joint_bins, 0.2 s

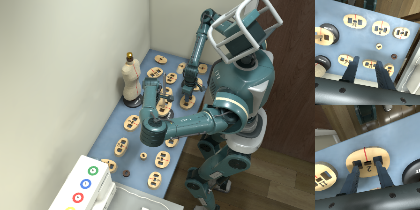R joints 76 45 -125 122 54 -60 98, 286 -183 52, 0 0 -100, 13 99 0, 38. L joints 114 47 -116 123 -81 74 -109, 372 173 283, 0 0 -100, 1 100 0, 38. Torso joints 430. Base. Camera 10 1082 1567, 22 -59 -78, -94 -35 0

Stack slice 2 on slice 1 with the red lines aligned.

119 124 128 118 122 133 128 87 128 128 128 128 128 128 128 87 128 128 128 128
